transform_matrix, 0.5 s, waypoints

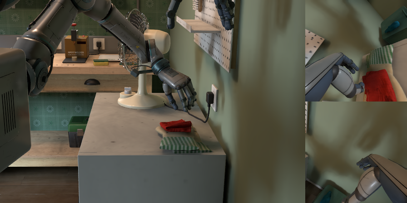R 504 145 425, 0 0 -100, 97 25 0, 93, tips 15 -10 122, 21 103 119, 4 105 123, -13 105 119, -28 101 98. L 410 612 106, 28 11 -95, -78 61 -15, 36, tips 15 -22 122, 21 -73 123, 4 -73 123, -13 -74 119, -27 -75 108. Camera 592 -723 501, -20 94 -27, 98 21 2
right matrix: -0.251 0.968 0.002 0.504 0.968 0.251 0.000 0.145 0.000 0.002 -1.000 0.425; gripper: 0.093; thumb: 0.015 -0.010 0.122; index: 0.021 0.103 0.119; middle: 0.004 0.105 0.123; ring: -0.013 0.105 0.119; little: -0.028 0.101 0.098
left matrix: -0.561 -0.780 0.277 0.410 -0.787 0.606 0.114 0.612 -0.257 -0.154 -0.954 0.106; gripper: 0.036; thumb: 0.015 -0.022 0.122; index: 0.021 -0.073 0.123; middle: 0.004 -0.073 0.123; ring: -0.013 -0.074 0.119; little: -0.027 -0.075 0.108

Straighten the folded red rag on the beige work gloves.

right matrix: -0.251 0.968 0.001 0.504 0.968 0.251 0.001 0.145 0.001 0.001 -1.000 0.425
left matrix: -0.765 -0.562 0.314 0.428 -0.526 0.827 0.198 0.607 -0.371 -0.014 -0.928 0.098; gripper: 0.037
